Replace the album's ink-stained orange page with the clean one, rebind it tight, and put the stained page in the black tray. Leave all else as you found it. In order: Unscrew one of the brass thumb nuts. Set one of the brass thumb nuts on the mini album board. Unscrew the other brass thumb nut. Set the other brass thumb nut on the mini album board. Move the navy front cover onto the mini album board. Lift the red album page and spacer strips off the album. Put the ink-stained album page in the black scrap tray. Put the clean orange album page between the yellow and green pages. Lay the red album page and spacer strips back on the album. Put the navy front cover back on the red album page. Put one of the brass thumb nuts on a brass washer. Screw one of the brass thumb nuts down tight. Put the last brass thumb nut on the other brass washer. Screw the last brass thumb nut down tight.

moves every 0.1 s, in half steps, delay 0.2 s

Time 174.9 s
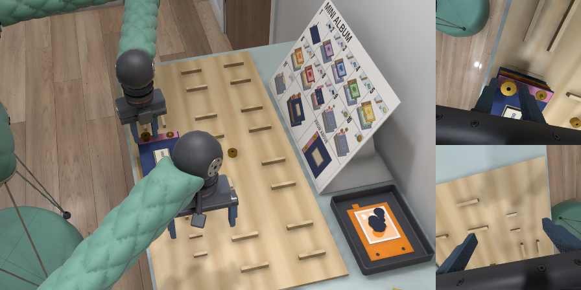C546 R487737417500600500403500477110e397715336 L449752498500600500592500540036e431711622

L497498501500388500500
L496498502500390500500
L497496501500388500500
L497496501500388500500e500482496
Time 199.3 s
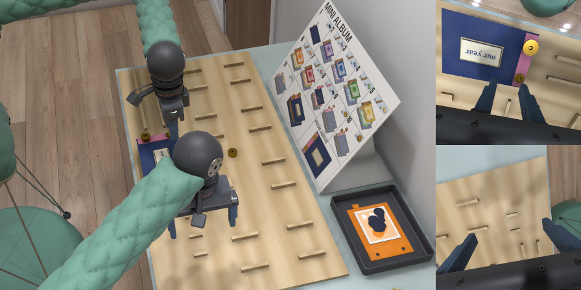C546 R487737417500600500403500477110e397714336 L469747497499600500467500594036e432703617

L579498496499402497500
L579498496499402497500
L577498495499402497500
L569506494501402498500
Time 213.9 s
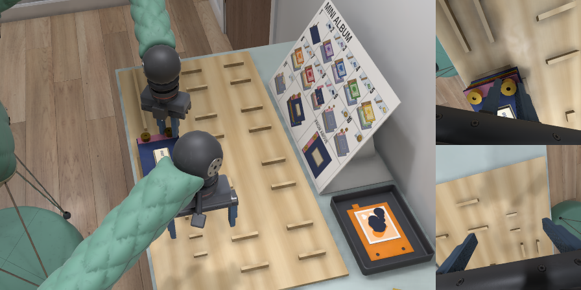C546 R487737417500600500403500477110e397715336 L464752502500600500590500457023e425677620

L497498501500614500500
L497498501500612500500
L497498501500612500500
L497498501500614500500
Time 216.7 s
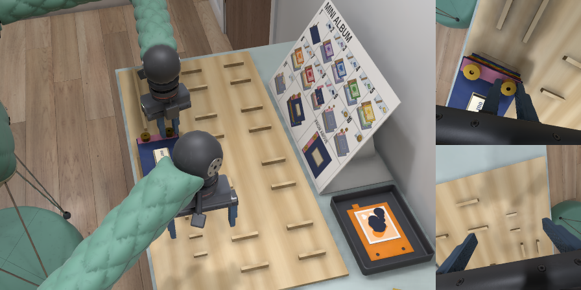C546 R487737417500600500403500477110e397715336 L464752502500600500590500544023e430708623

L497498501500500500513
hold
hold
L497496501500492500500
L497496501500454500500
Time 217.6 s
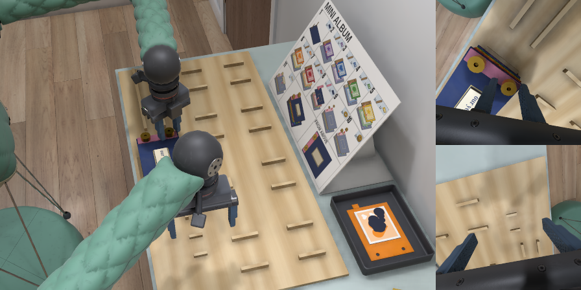C546 R487737417500600500403500477110e397715336 L464752502500600500570500571036e430707623

L497496501500386500500e501486494
L497496501500386500500
L497496501500386500500
L497498501500388500500
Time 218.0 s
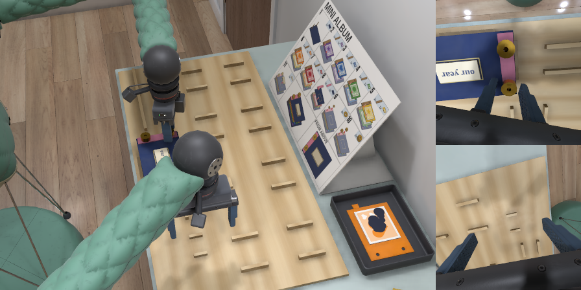C546 R487737417500600500403500477110e397714336 L464753502500600500496500600036e430704623

L499496502500386500500
L496496502500390500500
L496496502500388500500
L497496501500386500500
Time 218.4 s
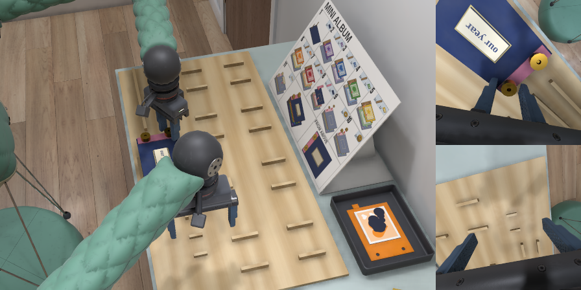C546 R487737417500600500403500477110e397714336 L464752502500600500423500564036e429700623

L500496500500388500500e501482491
L497498501501388498500
L497498501501388498500
L497496501500386500500
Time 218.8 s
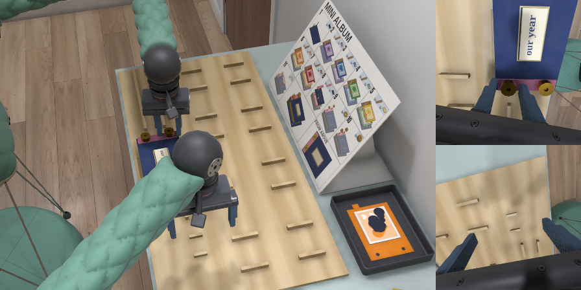C546 R487737417500600500403500477110e397714336 L464752502499600500401499487036e429696623

L497496501500386500500
L497496501500388500500
L497496501500388500500
L499496502500386500500
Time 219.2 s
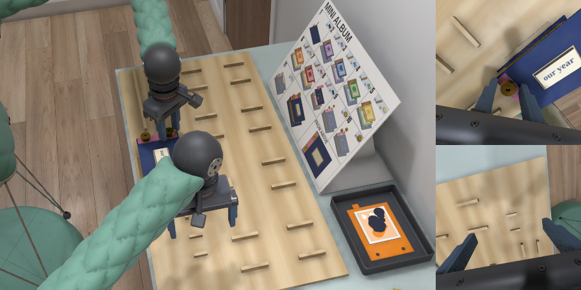C546 R487737417500600500403500477110e397715336 L464752502500600500435500424036e428692623

L497498501501390498500
L497496501501388498500e497470489
L497496501500386500500
L497496501500388500500
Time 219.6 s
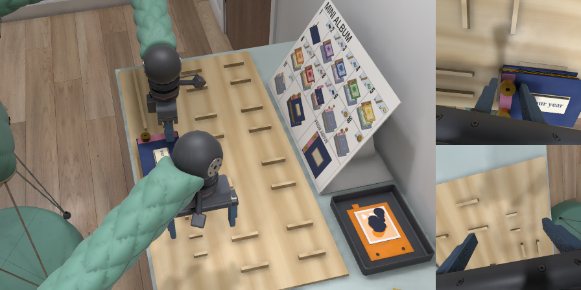C546 R487737417500600500403500477110e397715336 L464752502499600500512500401036e427686622

L497496501500386500500
L497496501500390500500
L498496503500396500500
L497496501500432500500
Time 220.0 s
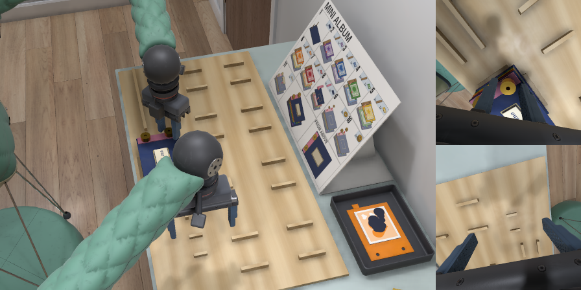C546 R487737417500600500403500477110e397715336 L464752502500600500587500451036e426679621

hold
L497498501500496500500
hold
hold
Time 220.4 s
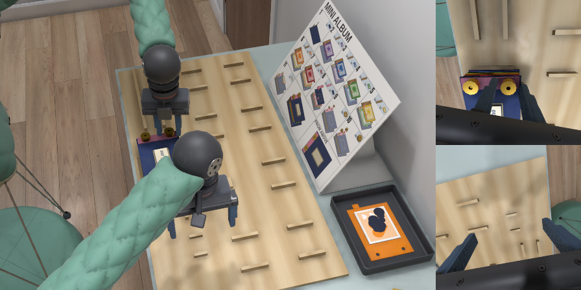C546 R487737417500600500403500477110e397715336 L464752502500600500600500499036e425674620

L497496501500500500463
hold
hold
hold
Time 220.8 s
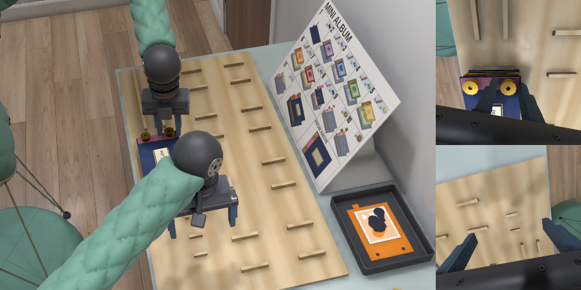C546 R487737417500600500403500477110e397715336 L464752502499600500600501499024e425674620

L497498501498508499500
L497498501498546499500
L497498501500588500500
L497498501500610500500
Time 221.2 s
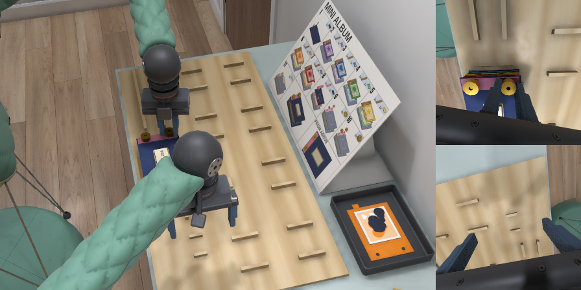C546 R487737417500600500403500477110e397715336 L464752502500600500600500493022e425675620

L497498501500612500500
L497498501500614500500
L497498501500614500500
L497498501498614499500
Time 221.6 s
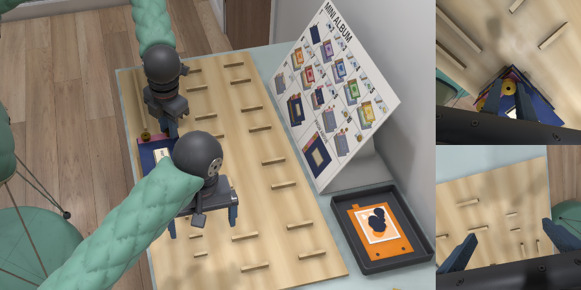C546 R487737417500600500403500477110e397715336 L464752502500600500566500425022e426681621

L497498501500614500500
L497498501500610500500
L497498501500612500500
L497498501500614500500e508528495
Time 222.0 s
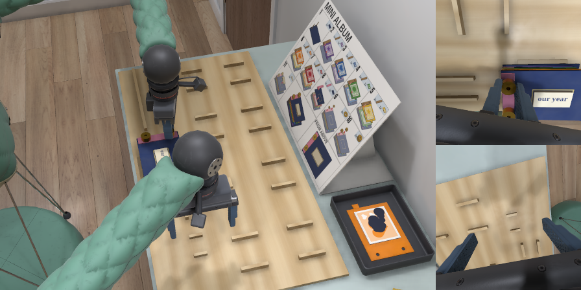C546 R487737417500600500403500477110e397715336 L464752502500600500489500401022e427688622

L497498501500614500500
L497498501500614500500
L497498501500612500500
L497498501500612500500
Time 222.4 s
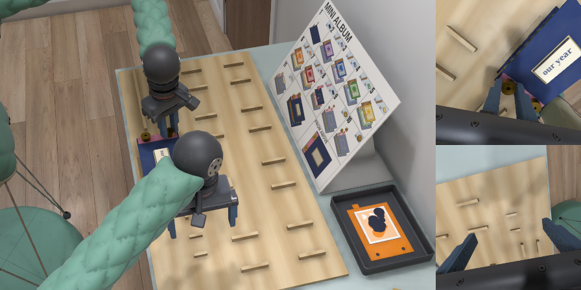C546 R487737417500600500403500477110e397714336 L464752502500600500419500442022e428693623

L497498501500614500500
L497498501500614500500
L497498501500612500500
L497498501500612500500
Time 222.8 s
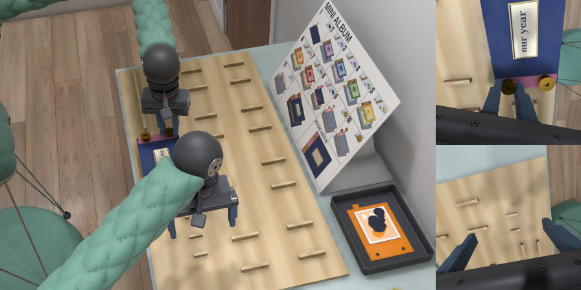C546 R487737417500600500403500477110e397715336 L464752502500600500402500521022e429698623

L496498500500612500500
L496498500500612500500
L497498501500610500500
L497498501500612500500
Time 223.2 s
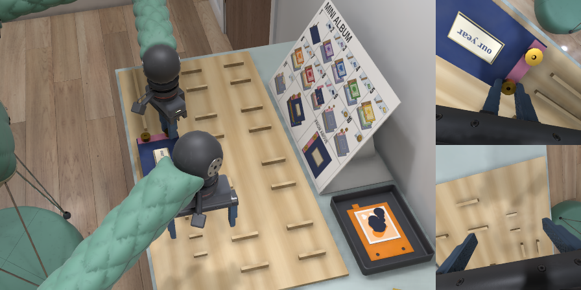C546 R487737417500600500403500477110e397715336 L464752502500600500441500581022e429702623

L497498501500612500500
L497498501500614500500
L497498501500612500500
L497498501500614500500
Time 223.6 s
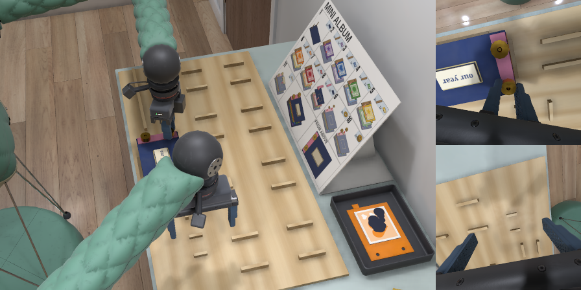C546 R487737417500600500403500477110e397715336 L464752502500600500529500596022e430705623

L497498501500604500500
L497498501500568500500
hold
hold
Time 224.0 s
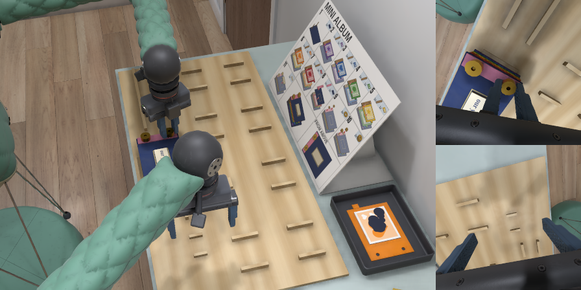C546 R487737417500600500403500477110e397714336 L464752502500600500588500548022e430708623

hold
L497498501500500500514
hold
hold
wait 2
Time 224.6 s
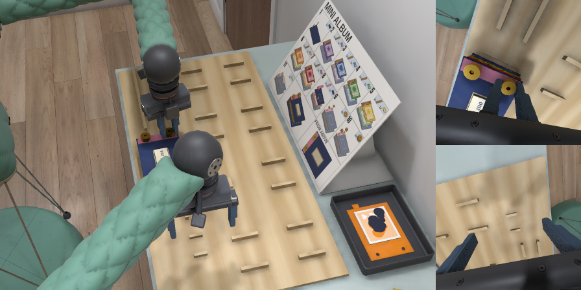C546 R487737417500600500403500477110e397714336 L464752502500600500590500544026e430708623

hold
L497498501500476500500
L497498501500432500500
L499496502501398498500e501486494
L499496502501390498500
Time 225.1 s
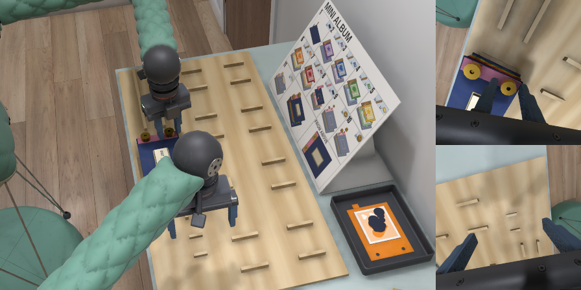C546 R487737417500600500403500477110e397715336 L464753502500600500589500545036e430708623

L497496501500390500500
L497498501500388500500
L499498502500386500500
L497496501498386499500
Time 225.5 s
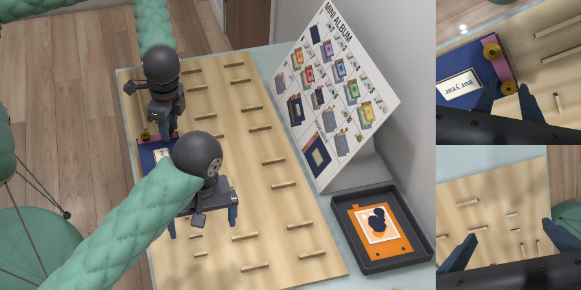C546 R487737417500600500403500477110e397715336 L464753502500600500527500596036e430705623

L497496501498388499500
L497496501500390500500
L497498501500388500500
L497498501500388500500
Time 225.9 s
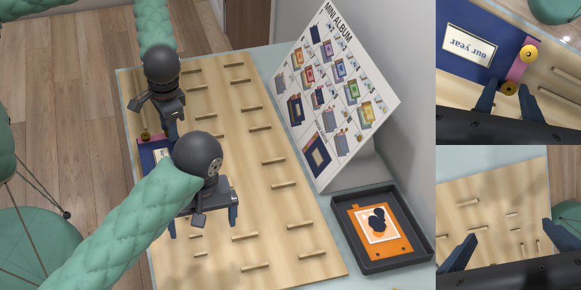C546 R487737417500600500403500477110e397715336 L464753502500600500447500585036e429702623

L496496502500388500500e500484496
L497496501500390500500
L497496501500390500500
L497498501500388500500
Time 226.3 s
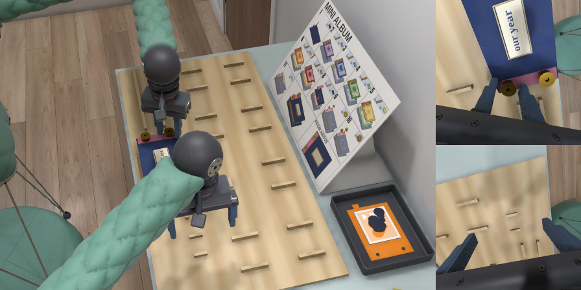C546 R487737417500600500403500477110e397715336 L464753502500600500404500527036e429699623

L499496502501388498500
L499496502501388498500
L497496501500388500500
L497498501500386500500e499478490
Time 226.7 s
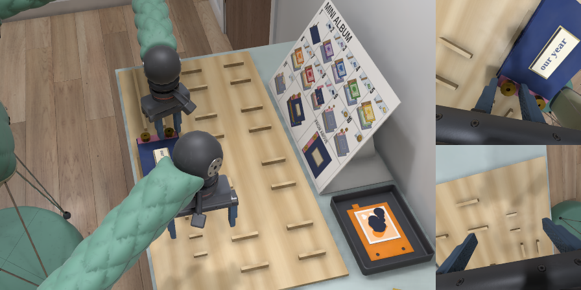C546 R487737417500600500403500477110e397714336 L464753502500600500421500439036e429694623

L497498501500388500500
L497496501501386498500
L497496501500388500500
L497496501498386499500
